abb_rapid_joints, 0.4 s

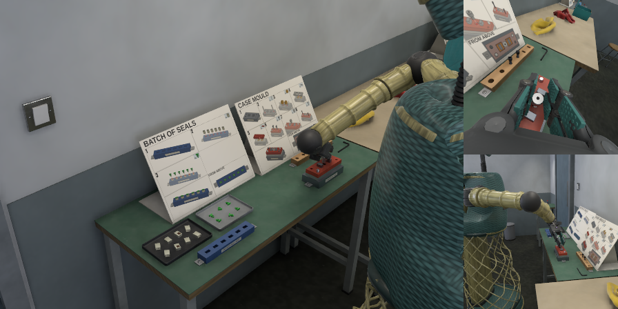R joints 91 24 63 115 51 113 148, 683 -125 112, 47 -67 -57, -82 -57 -1, 22. Torso joints 706. Base. Camera -655 904 1058, 78 -37 -50, -43 -90 0
MoveAbsJ [91.1,24.4,63.4,114.8,50.6,113.4,148.0], vmax, fine, tool0;
g_MoveTo 21.6;
Set_torso [706.1];
Set_base [0.0,0.0,0.0];

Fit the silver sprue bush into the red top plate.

MoveAbsJ [90.8,24.4,63.2,114.7,50.3,113.2,148.1], vmax, fine, tool0;
g_MoveTo 0.3;
